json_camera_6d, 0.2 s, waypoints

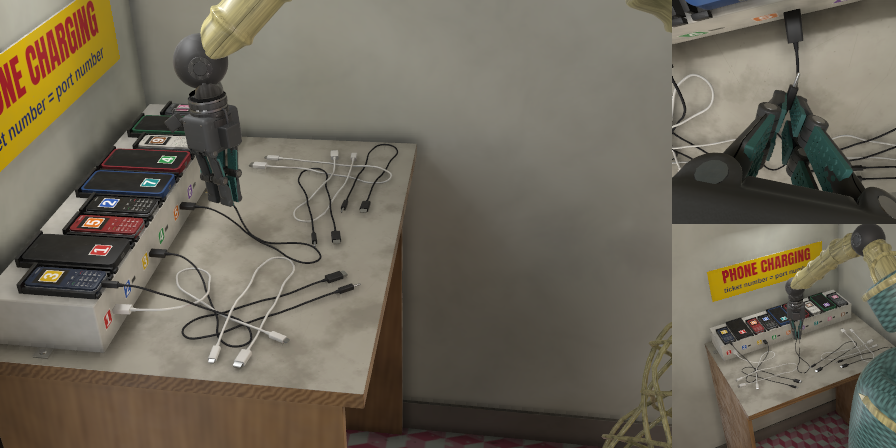R -191 -54 1477, 10 88 46, 60 -42 68, 8. Base. Camera 802, -4 -85 -52
{"arm": {"position": [-0.191, -0.054, 1.477], "rotation": [-0.790, -0.209, 0.576, 0.604, -0.421, 0.677], "gripper": 0.008}, "base": [0.000, 0.000, 0.000]}

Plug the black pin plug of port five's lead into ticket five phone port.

{"arm": {"position": [-0.208, -0.034, 1.430], "rotation": [-0.912, -0.094, 0.399, 0.394, -0.478, 0.786], "gripper": 0.000}, "base": [0.000, 0.000, 0.000]}
